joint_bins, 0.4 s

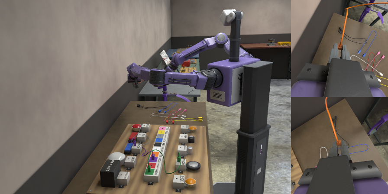R joints 130 -1 47 81 -59 -43 66, 624 65 247, 57 21 -79, 34 -94 0, 12. L joints 110 64 68 84 -45 -51 -18, 661 318 249, 57 -47 -68, -64 -77 -1, 12. Torso joints 745. Base. Camera -915 1513 749, 74 -60 -29, -64 -77 -4

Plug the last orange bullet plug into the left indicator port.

128 127 128 128 128 128 129 0 128 129 128 128 128 128 127 0 128 128 128 134
